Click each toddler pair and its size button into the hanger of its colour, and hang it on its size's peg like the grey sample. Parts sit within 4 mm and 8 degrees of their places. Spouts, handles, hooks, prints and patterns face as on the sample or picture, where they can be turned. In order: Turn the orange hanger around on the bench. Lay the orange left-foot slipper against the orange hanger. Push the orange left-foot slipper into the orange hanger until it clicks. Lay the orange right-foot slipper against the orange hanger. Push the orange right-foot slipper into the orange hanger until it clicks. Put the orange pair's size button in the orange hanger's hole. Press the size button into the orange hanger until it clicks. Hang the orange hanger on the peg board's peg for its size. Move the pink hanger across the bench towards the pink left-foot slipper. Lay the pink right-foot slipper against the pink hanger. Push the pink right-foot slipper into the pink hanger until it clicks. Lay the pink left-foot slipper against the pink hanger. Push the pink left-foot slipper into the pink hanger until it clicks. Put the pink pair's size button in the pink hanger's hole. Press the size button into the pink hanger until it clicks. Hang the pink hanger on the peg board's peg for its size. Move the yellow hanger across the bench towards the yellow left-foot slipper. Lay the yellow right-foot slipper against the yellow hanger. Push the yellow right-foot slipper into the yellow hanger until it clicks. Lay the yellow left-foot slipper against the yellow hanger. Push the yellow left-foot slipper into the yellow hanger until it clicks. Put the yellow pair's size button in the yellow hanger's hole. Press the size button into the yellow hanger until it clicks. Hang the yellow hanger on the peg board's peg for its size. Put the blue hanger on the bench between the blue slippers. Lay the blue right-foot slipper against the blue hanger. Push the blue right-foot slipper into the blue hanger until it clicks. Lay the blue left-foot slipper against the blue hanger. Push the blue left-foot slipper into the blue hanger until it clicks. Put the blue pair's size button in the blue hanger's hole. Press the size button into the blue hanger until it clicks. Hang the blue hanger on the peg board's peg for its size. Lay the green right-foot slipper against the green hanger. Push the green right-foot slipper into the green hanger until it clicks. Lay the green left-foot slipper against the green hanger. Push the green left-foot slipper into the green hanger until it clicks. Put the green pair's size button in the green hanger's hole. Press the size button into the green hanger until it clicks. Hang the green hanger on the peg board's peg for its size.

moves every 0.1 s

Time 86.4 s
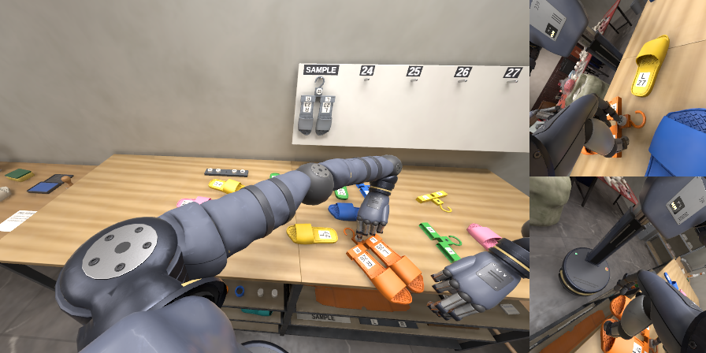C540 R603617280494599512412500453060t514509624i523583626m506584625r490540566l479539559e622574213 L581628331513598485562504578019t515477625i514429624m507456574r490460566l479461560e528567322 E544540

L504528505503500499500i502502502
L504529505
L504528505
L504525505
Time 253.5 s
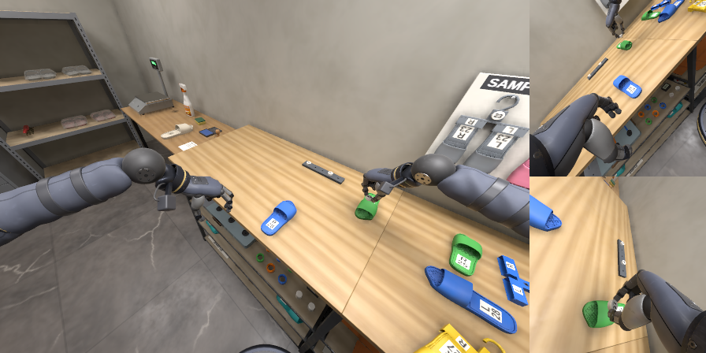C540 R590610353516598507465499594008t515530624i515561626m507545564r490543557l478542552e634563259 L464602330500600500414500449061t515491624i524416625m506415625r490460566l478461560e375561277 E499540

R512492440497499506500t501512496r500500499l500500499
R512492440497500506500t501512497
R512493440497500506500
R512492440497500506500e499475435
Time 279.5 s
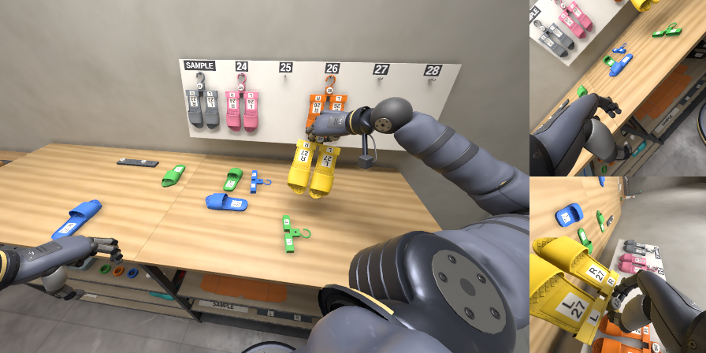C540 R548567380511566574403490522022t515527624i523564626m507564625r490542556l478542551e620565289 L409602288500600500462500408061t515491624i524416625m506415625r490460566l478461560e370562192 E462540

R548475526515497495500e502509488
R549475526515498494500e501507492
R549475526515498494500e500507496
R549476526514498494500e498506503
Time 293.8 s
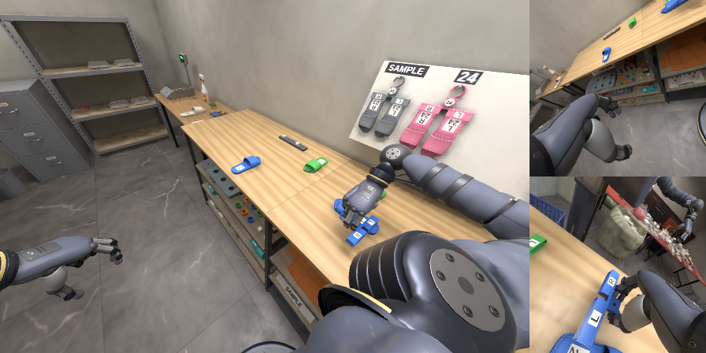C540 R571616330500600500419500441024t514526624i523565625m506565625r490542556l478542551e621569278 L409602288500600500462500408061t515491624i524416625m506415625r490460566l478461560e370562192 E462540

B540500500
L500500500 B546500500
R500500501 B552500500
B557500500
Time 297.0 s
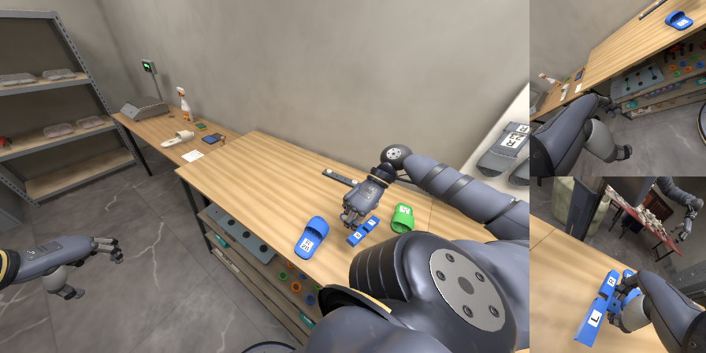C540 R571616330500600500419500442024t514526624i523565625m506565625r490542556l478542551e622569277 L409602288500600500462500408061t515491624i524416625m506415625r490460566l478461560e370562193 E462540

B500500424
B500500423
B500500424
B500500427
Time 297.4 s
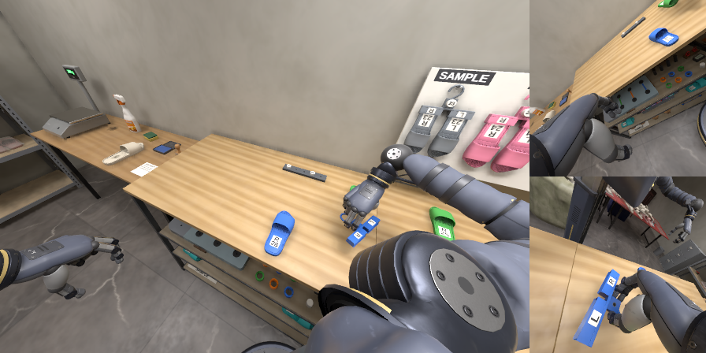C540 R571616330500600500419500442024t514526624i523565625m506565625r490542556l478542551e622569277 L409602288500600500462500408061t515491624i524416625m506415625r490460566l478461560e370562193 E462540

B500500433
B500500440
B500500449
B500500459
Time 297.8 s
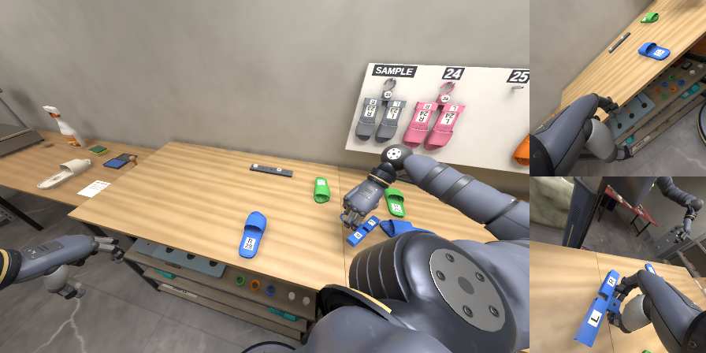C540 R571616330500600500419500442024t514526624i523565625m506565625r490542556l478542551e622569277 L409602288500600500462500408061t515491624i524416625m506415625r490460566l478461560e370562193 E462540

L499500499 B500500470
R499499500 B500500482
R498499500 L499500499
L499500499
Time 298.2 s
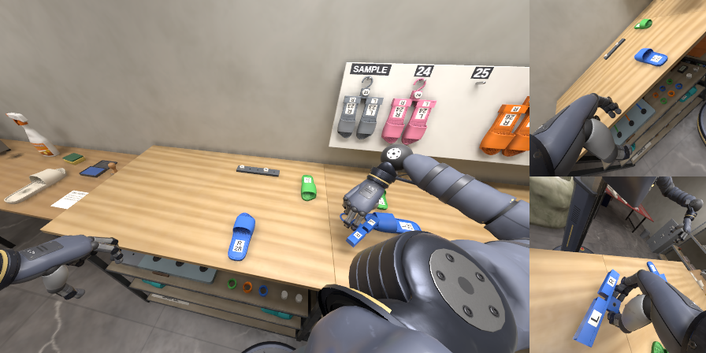C540 R571616330500600500419500442024t514526624i523565625m506565625r490542556l478542551e622569277 L409602288500600500462500408061t515491624i524416625m506415625r490460566l478461560e370562192 E462540

R499500500
hold
hold
R497505501t502512497i499495499
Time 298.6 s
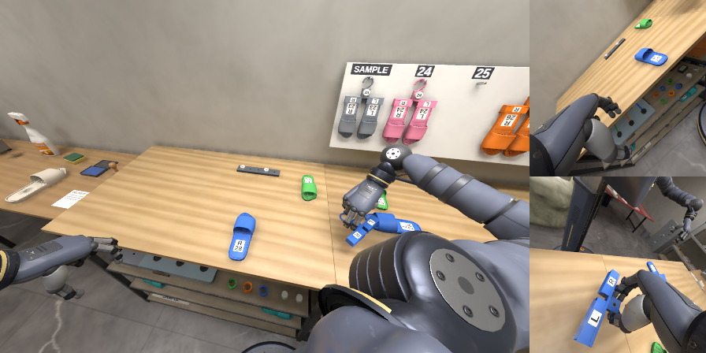C540 R571616330500600500419500442024t514526624i523565625m506565625r490542556l478542551e622569278 L409602288500600500462500408061t515491624i524416625m506415625r490460566l478461560e370562192 E462540

R493512501500499500500
R494520501
R497525501500499500500
R500524500
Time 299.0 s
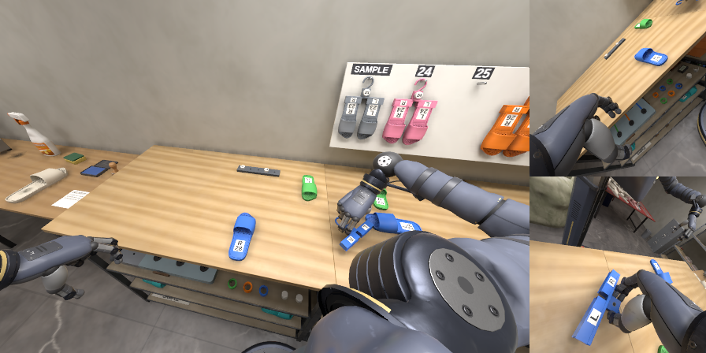C540 R569623331500600500419500441024t515527624i523565625m506565625r490542556l478542551e622568280 L409602288500600500462500408061t515491624i524416625m506415625r490460566l478461560e370562192 E462540

R501520500
R500515500e499504501
R500511500
R500506500
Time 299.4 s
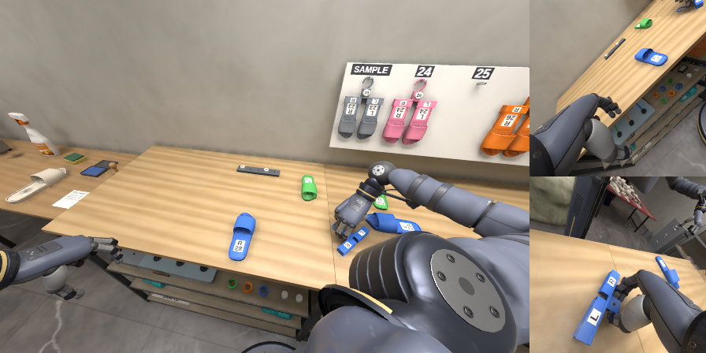C540 R569631331500600500419500441024t515527624i523565625m506565625r490542556l478542551e621569281 L409602288500600500462500408061t515491624i524416625m506415625r490460566l478461560e370562192 E462540

hold
hold
Rt500506499i500497499m500497499
Rt500501500i500500501m500499500
Rt500498500i500502500m500502500
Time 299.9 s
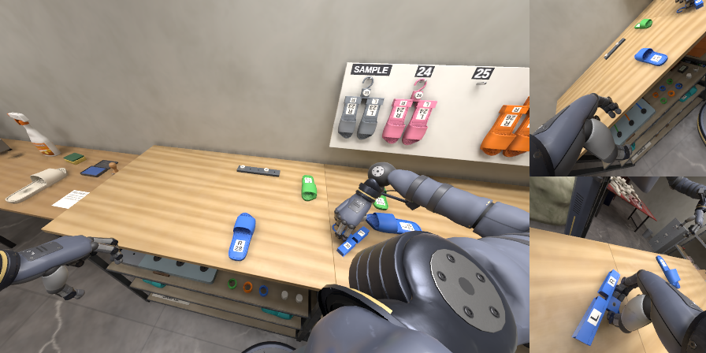C540 R569632331500600500419500441025t515525624i523566626m506566625r490542556l478542551e621569281 L409602288500600500462500408061t515491624i524416625m506415625r490460566l478461560e370562192 E462540

R500498500t500497500i500503500m500503500
R500491500t500497500i500505500m500504500
R499482500500499500500t500493500i500508500m500509500r500499502l500499501
R498470499500496500500t500485500i500515500m500516500r500497503l500500503
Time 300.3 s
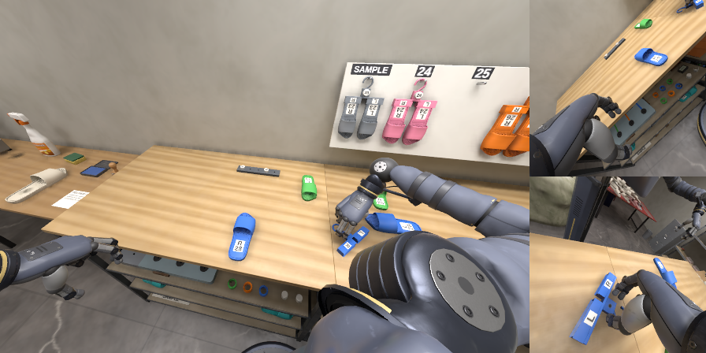C540 R569626331500600500420500440039t515520624i523573626m506573625r490542557l478541552e621569280 L409602288500600500462500408061t515491624i524416625m506415625r490460566l478461560e370562192 E462540

R493463499500492500500t500483500i500518500m500518500r500499506l500499503e499498507
R473468499499480500500m500513500r500499504l501498506
R454478498498469500500
R446486498498463501500r500500502l500500503
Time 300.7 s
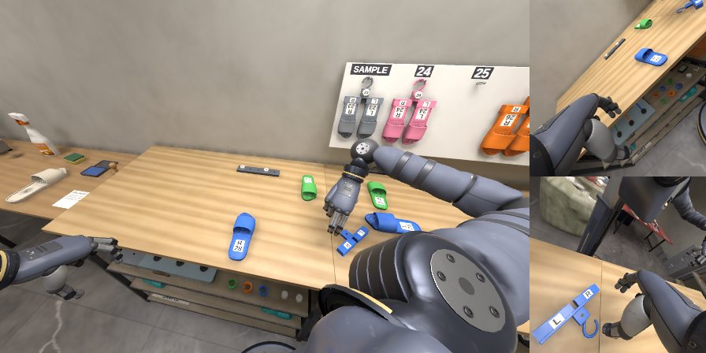C540 R555614330500600499446499416069t515505624i523589626m506589625r490540562l479539558e618565293 L409602288500600500462500408061t515491624i524416625m506415625r490460566l478461560e370562192 E462540

R448490498498462501500r500500502l500500502
R452491497498462501500r500500502
R454492497498461502500r500500502
R455495497498461502500r500500502
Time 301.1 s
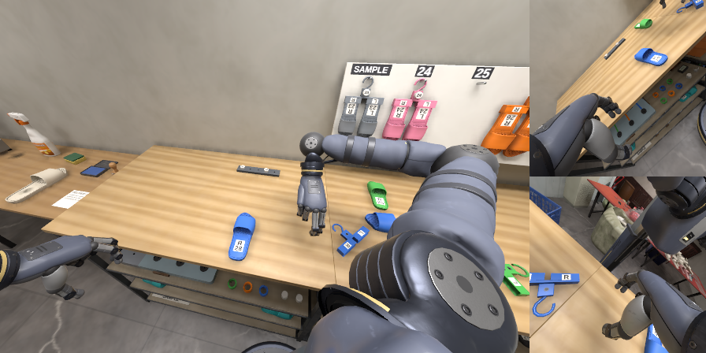C540 R536610329500600496494496400070t515505624i523589626m506589625r490540564l478539559e602555321 L409602288500600500462500408061t515491624i524416625m506415625r490460566l478461560e370562192 E462540

R455498498498462503500e443479548
R455501498499462503500
R456503498499462503500
R456507497499462503500
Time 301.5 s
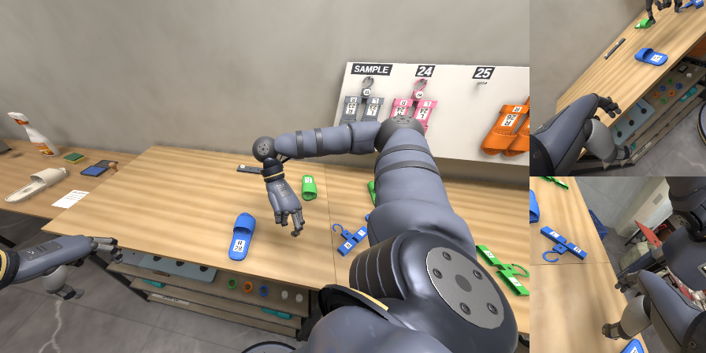C540 R515611328499600493556495418070t515505624i523589626m506589625r490540566l478539559e576548339 L409602288500600500462500408061t515491624i524416625m506415625r490460566l478461560e370562192 E462540

R454510497499462503500e433493522
R452511498499462504500e432497516
R451511498499463504500e432500509
R453512497499467504500e438501503
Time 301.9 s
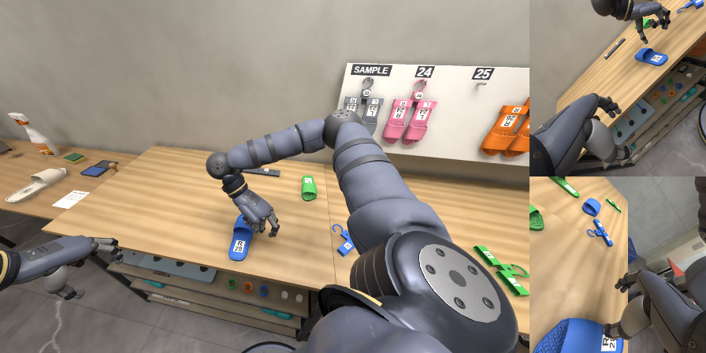C540 R493616327499600491592497461070t515505624i523589626m506589625r490540566l478539559e546546347 L409602288500600500462500408061t515491624i524416625m506415625r490460566l478461560e370561192 E462540

R458511497499473503500
R468507498500482502500
R479505498500489502500
R490503499500494502500
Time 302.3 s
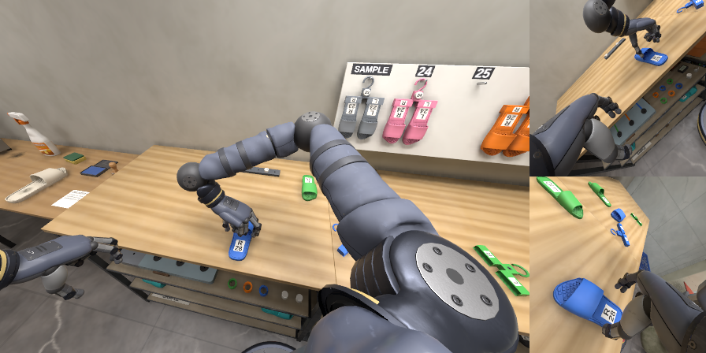C540 R481619326499599489599500485070t515505624i523589626m506589625r490540566l478539559e529548346 L409602288500600500462500408061t515491624i524416625m506415625r490460566l478461560e370562192 E462540

hold
hold
hold
hold
hold
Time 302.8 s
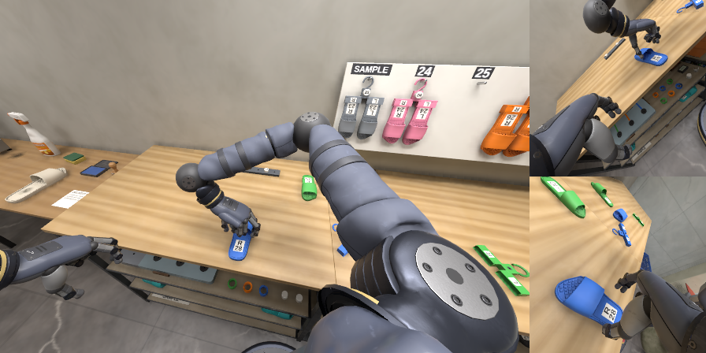C540 R481619326498599490599500486070t515505624i523589626m506589625r490540566l478539559e528548346 L409602288500600500462500408061t515491624i524416625m506415625r490460566l478461560e370562192 E462540

R500508500500501500500
R500518499
R500524498
R500523499
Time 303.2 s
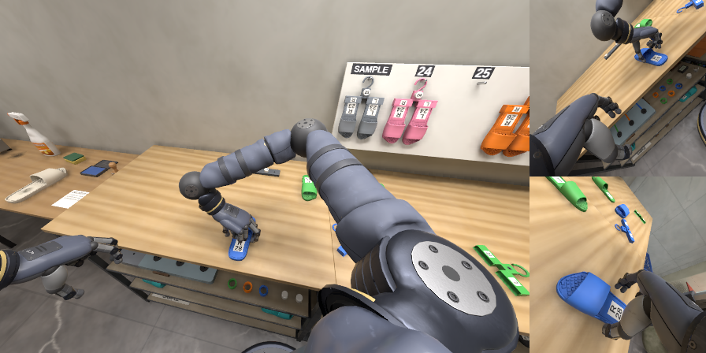C540 R481627325498599490599500485070t515505624i523589626m506589625r490540566l478539559e527552346 L409602288500600500462500408061t515491624i524416625m506415625r490460566l478461560e370562192 E462540

R500518499
R500512499e495503499
R500506499e497501500
Re498500499
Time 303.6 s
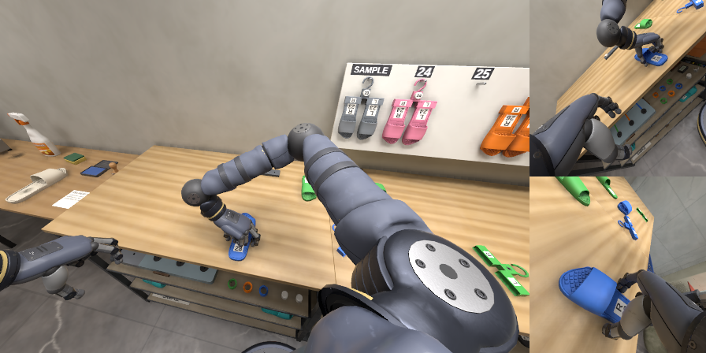C540 R481632325498599490599500485070t515505624i523589626m506589625r490540566l478539559e526555346 L409603288500600500462500408061t515491624i524416625m506415625r490460566l478461560e370562192 E462540

hold
Ri501500500
Rt500504500i501497500m500496500 Lt500495500i500504500m500504500
Rt500505500i500496500m500495500 Lt500488500i500512500m500512500
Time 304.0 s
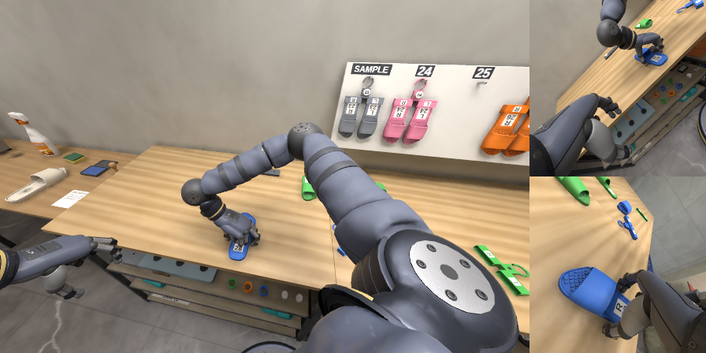C540 R481631325499599490599500485067t515506624i524589625m506587626r490540566l478539559e526554346 L409602288500600500462500408056t515489624i524418625m506418626r490460566l478461560e370562192 E462540

Rt500505500i500496500m500495500 Lt500488500i500512500m500512500
Rt500504500i500495500m500495500 Lt500489500i500510500m500507500
Rt500504500i500495500m500495500 Lt500497499i500502499m500502499
Rt500499500i500495500m500500499 Lt500501500i500503500m500503500
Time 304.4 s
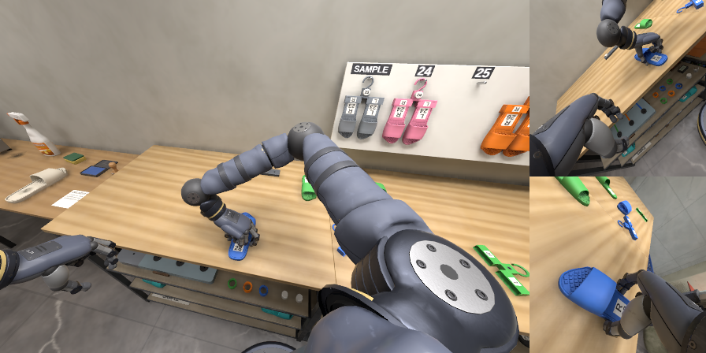C540 R481631325499599490599500485060t515509624i524585625m506583626r490540566l478539559e526554346 L409602288500600500462500408034t515478624i524429625m506428625r490460566l478461560e370562192 E462540

Ri500495500m500501500 Lt500501500m500502500
Ri500495500 Lt500495500i500504500m500503500r500499499l501500499
Ri500495500 Lt500500501i500501500m500501500r500499500l501500500
Rt500505500i500498500m500497499 Lt500495499i500502499m500503499r500500499l500500499
Rt500511500i500496500m500495499r500501498l501500498 Lt500499500i500499500m501500500r500500501l500500501
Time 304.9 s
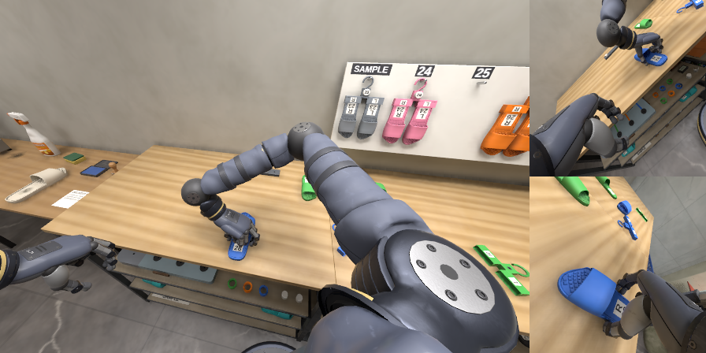C540 R481631325498599490599500485061t515508624i524584625m506584625r490540566l478539559e526554346 L409602288500600500462500408030t515477624i524432625m506431625r490459565l479461559e370562192 E462540

Rt501515499i499494500m500493499r500500497 Lt500499500
R500499500t501513499r500500497l501500497 L500501500500499500500m500499501
R500493501t501513499i499491500m500493499r500500497 L502504501500496498500
R500484501500501500500m500492499r500500497l500500498 L503509503501492496500
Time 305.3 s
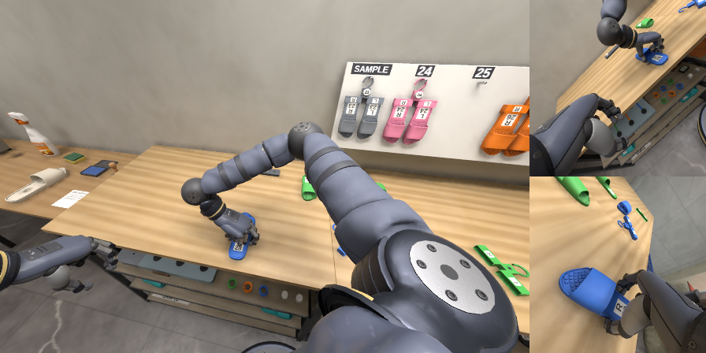C540 R481630325498599490599500485055t515512624i523583626m506581625r490540562l479539556e526553346 L410603288501600500464500407030t515476624i524431625m506430626r490460566l479461560e370562192 E462540

R500472502500502500500i500492499m500493499r500500497l500500498 L504512504501486494500
R497465500500505500500r500500497l500501498 L504514504501482492500l500500499
R483468492501516500500e494487498 L505516504500479490500
R468476484501527499500t500512499i500495500r500501497l500501498e479490495 L505517504499477489500
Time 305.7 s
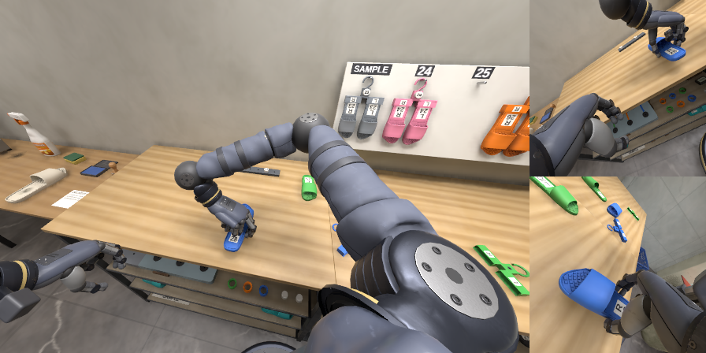C540 R477617325497600491596501473052t515513624i524580625m507579625r490540559l479540554e526548346 L412609290513599502489504401030t515476624i524431625m506430626r490460566l479461560e370566191 E462540

R459486480500533499500t500514498i499493499m500494499l500501498e475495494 L504517505499478489500
R458494479500536500500 L503515504498482491500
R459500478500536500500 L504512503498487494500
R461504478500534501500i500493500m499493499r499501499l500501499 L504509503499491496500
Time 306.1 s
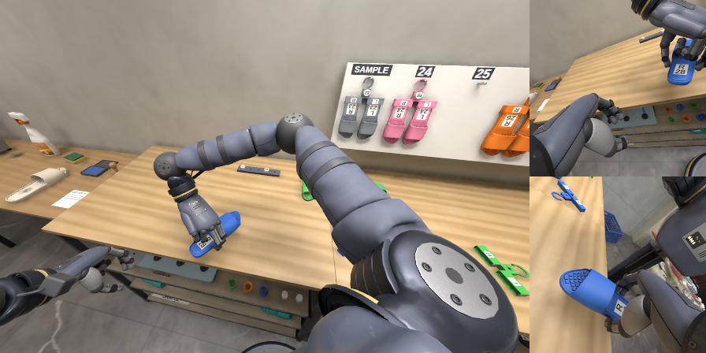C540 R460614316494600494570500429049t515515624i523579625m507578625r490541557l478541552e517548343 L414615292525597505516501401030t515476624i524431625m506430626r490460566l479461559e371570192 E462540

R464506480500529501500e488505496 L502505502500495498500
R468507482499524501500e489503496
R475506487500517501500
R483505491500510501500
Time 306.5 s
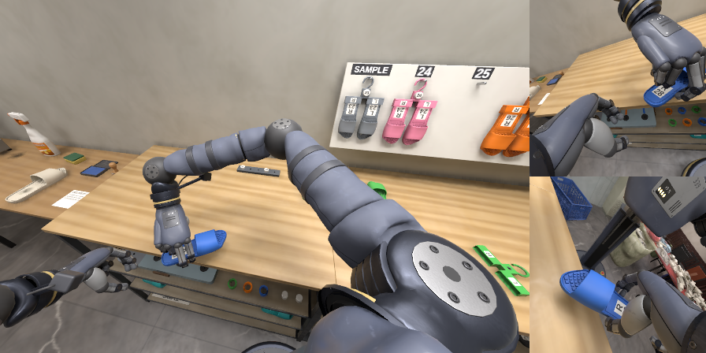C540 R446616308492600496540500408048t515515624i524578626m506577625r490542556l478542551e511550342 L415617292527596506521500402030t515476624i524431625m506430626r490460566l479461559e371571192 E462540

R492502496
R498501499500501501500
hold
hold
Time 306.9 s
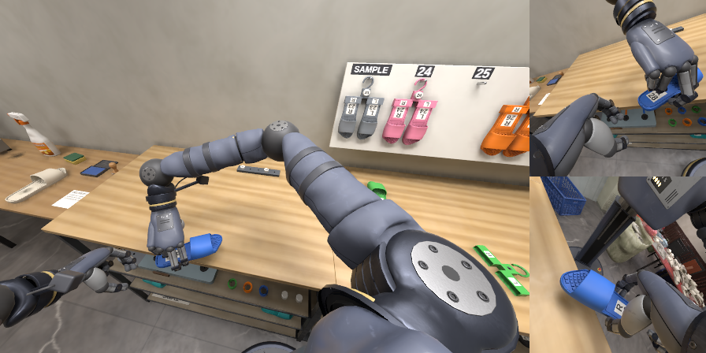C540 R443617307491599496537500407047t515516624i524578626m506577625r490542556l478542551e510551341 L414617292527596506521500402030t515476624i524431625m506430626r490460566l479461559e371571192 E462540

hold
B500500496
B500500489
L501500500 B500500480
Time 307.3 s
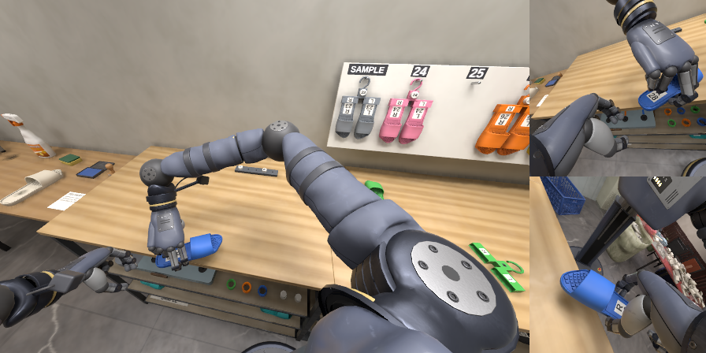C540 R443617307491599497537500407047t515516624i524578626m506577625r490542556l478542551e509551341 L414617292527596506521501402030t515476624i524431625m506430626r490460566l479461559e372571191 E462540

B500500472
R502500501 L502500501 B500500465
B500500459
R501499500500501500500 B500500452
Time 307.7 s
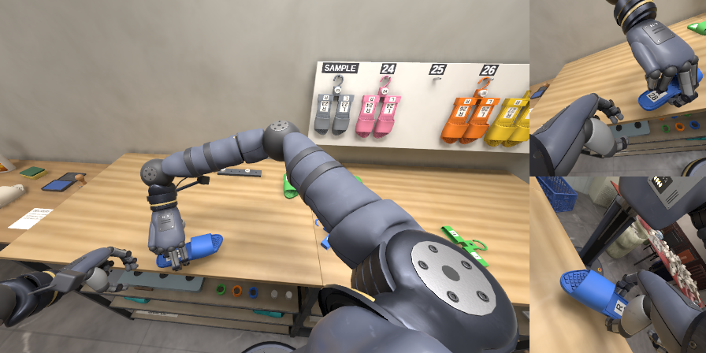C540 R444617307491599497537500407047t515516624i524578626m506577625r490542556l478542551e508551341 L415617292527596506521500402030t515476624i524431625m506430626r490460566l479461559e372571190 E462540

B500500445
B500500439
B500500435
R501500501 L501499501 B500500431
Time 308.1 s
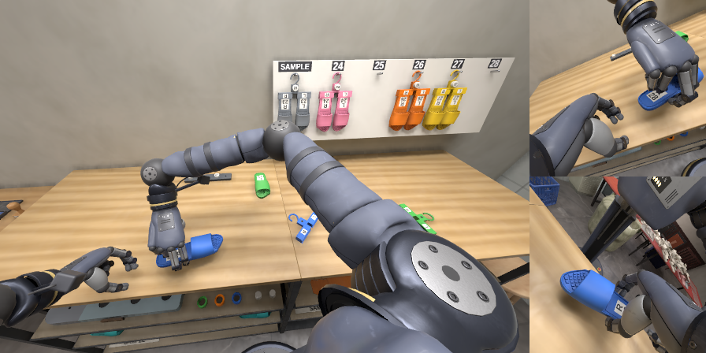C540 R444617307491599497536500407047t515516624i524578626m506577625r490542556l478542551e511551341 L415617292527596506521500402030t515476624i524431625m506430626r490460566l479461559e371571193 E462540

B500500426
B500500422
B500500420
B500500419
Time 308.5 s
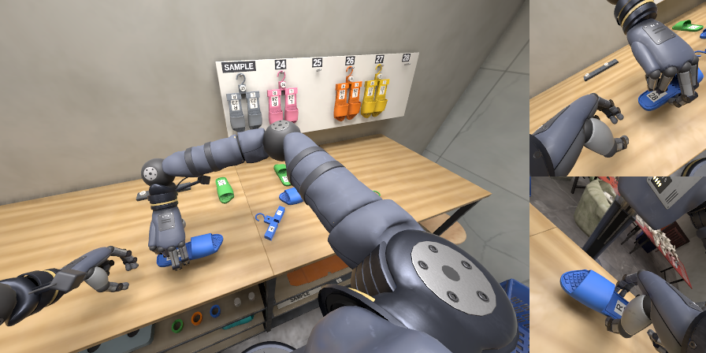C540 R444617307491599497536500407047t515516624i524578626m506577625r490542556l478542551e511551341 L415617292527596506521500402030t515476624i524431625m506430626r490460566l479461559e371571193 E462540

B500500418
B500500417
B500500417
B500500418
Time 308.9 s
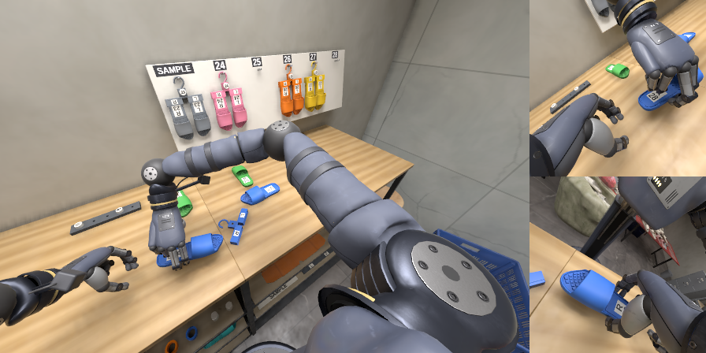C540 R444617307491599496536500407047t515516624i524578626m506577625r490542556l478542551e507551341 L415617292527596506521500402030t515476624i524431625m506430626r490460566l479461559e372571188 E462540

Rt501511499i499494499m500496499r500501500 B500500420
B500500423
B500500427
B500500431
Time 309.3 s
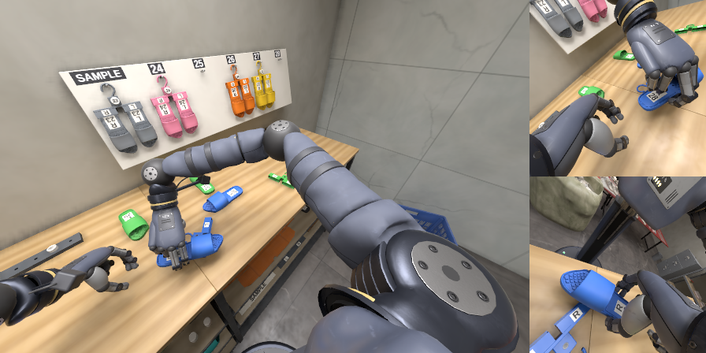C540 R444617307491599496536500407047t515516624i523578625m506577625r490543556l478542551e508551341 L415617292527596506521500402030t515476624i524431625m506430626r490460566l479461559e372571189 E462540

B500500436
B500500441
R500500499 L500500499 B500500447
B500500453
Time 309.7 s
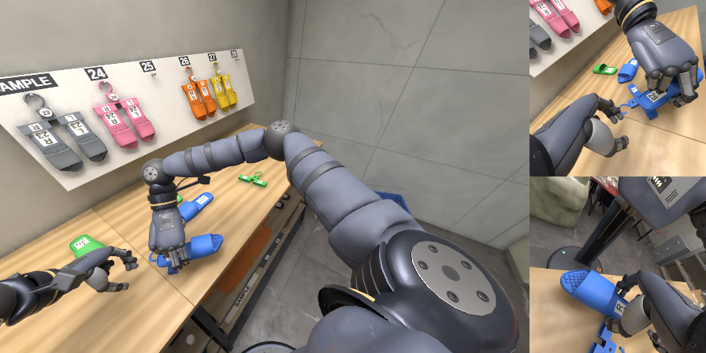C540 R444617307490599496536500407047t515516624i523578625m506577625r490543556l478542551e511551341 L415617292526596506521500402030t515476624i524431625m506430626r490460566l479461559e371571193 E462540

B500500461
B500500468
R499500499 L499500499 B500500475
B500500482
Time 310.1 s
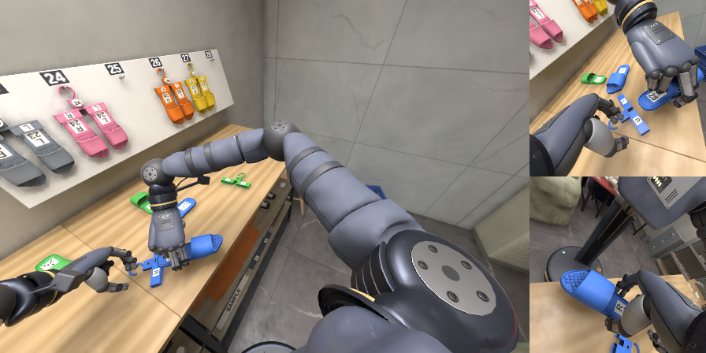C540 R443617307490599496536500407047t515516624i523578625m506577625r490543556l478542551e510551341 L415617292526596506521500402030t515476624i524431625m506430626r490460566l479461559e371571192 E462540

R499499499 L499500499 B500500491
hold
hold
hold
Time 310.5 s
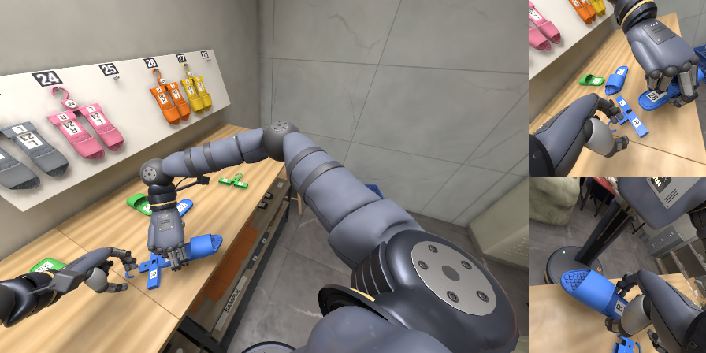C540 R443617307491599497536500407047t515516624i523578625m506577625r490543556l478542551e511551341 L415617292527596506521500402030t515476624i524431625m506430626r490460566l479461559e371571192 E462540

hold
hold
R500509499500500499500 L501507499
R499518497 L502514498
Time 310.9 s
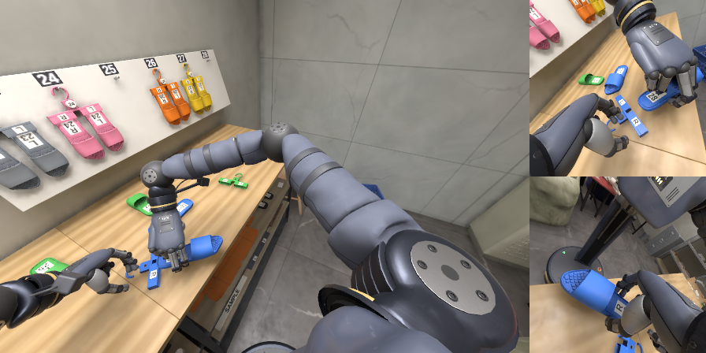C540 R443618307491600497536500407047t515516624i523578625m506577625r490543556l478542551e510552341 L415618292526596506521501402030t515476624i524431625m506430626r490460566l479461559e371571192 E462540

R499525496500499498500 L502520497
R499527496501499498500 L502522497
R498522497e491508496 L503522497
R497514498500500499500 L504519498
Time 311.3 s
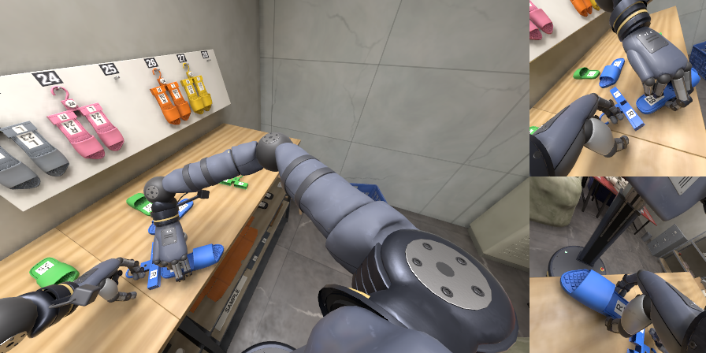C540 R443629305494600497537500407047t515516624i523578625m506577625r490543556l478542551e507558340 L416628291527596506521500402030t515476624i524431625m506430626r490460566l479461559e372575191 E462540

R496507499 L503513500
R495504499 L502509501
R494501499
R494500498
